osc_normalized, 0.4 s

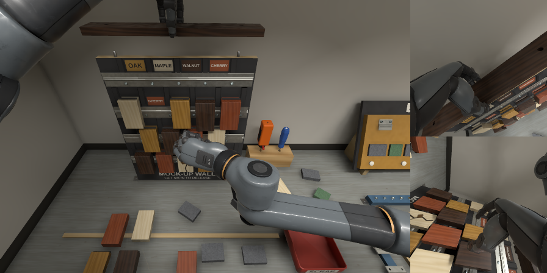R 529 32 327, 95 12 -29, -6 98 20, 39, tips 17 8 123, 27 83 125, 6 44 75, -13 40 67. L 661 73 579, 0 0 -100, -100 0 0, 52, tips 17 -11 124, 27 -80 125, 6 -80 125, -16 -80 121. Base. Head 0 40. Camera 135 0 676, 77 0 -64, 0 -100 0

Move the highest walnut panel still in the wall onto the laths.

[0.300, -0.168, 0.157, -0.075, -0.201, -0.129, 0.19, 0.000, 0.000, 0.000, 0.000, 0.000, 0.000, 0.000, 0.000, 0.000, 0.000, 0.000, 0.000, 0.000, 0.000, 0.000, 0.000, 0.000, 0.000, 0.22, 0.000, 0.000, 0.000, 0.000, 0.000, 0.000, 0.000, 0.000, 0.000, 0.000, 0.000, 0.000, 0.000, 0.000, 0.000, 0.000, 0.000]
